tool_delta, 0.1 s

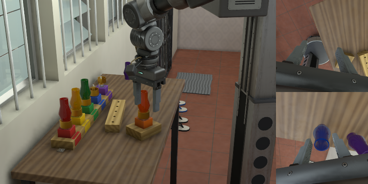R 45 631 1954, 0 100 0, -98 0 -22, 48. L 23 480 1110, 0 100 0, -70 0 71, 67. Base. Camera 1511, 0 37 93, 100 1 0

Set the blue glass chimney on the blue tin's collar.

R500499503500499500475 L500500500 B500500500
